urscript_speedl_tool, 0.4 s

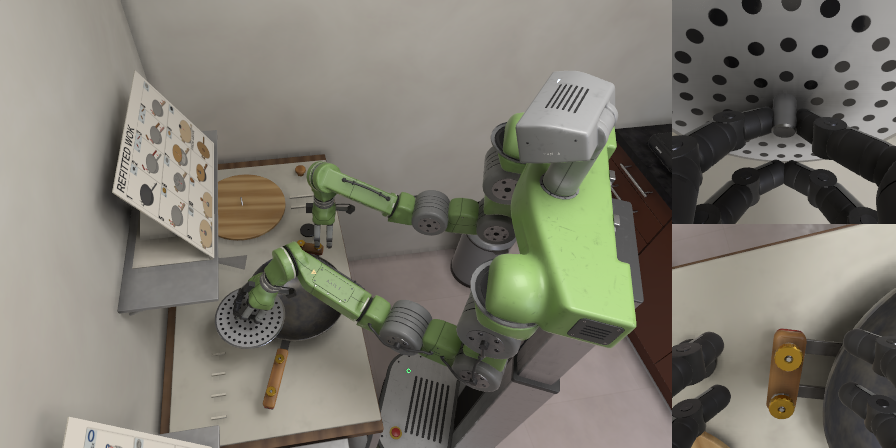R -9 1169 905, 0 100 0, -3 0 -100, 71, tips 19 -43 146, 18 44 147, -18 43 147, -18 -43 147. L -221 1134 608, -54 84 -8, 17 1 -99, 6, tips 18 11 146, 18 -11 145, -18 -4 146, -18 5 145. Base. Camera 1327, 2 78 63, 100 -2 0

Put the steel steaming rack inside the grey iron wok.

speedl(in_tool([-0.002, -0.013, 0.005, -0.01, 0.00, 0.00]), a=5) # right
rq_move(112) # right
set_thumb([0.000, 0.000, 0.000]) # right
set_index([0.000, 0.000, 0.000]) # right
set_middle([0.000, 0.000, 0.000]) # right
set_ring([0.000, 0.000, 0.000]) # right
speedl(in_tool([0.001, -0.014, 0.000, -0.01, 0.00, 0.01]), a=5) # left
rq_move(255) # left
set_thumb([0.000, 0.000, 0.000]) # left
set_index([0.000, 0.000, 0.000]) # left
set_middle([0.000, 0.000, 0.000]) # left
set_ring([0.000, 0.000, 0.000]) # left
set_base([0.004, -0.008, -0.002])
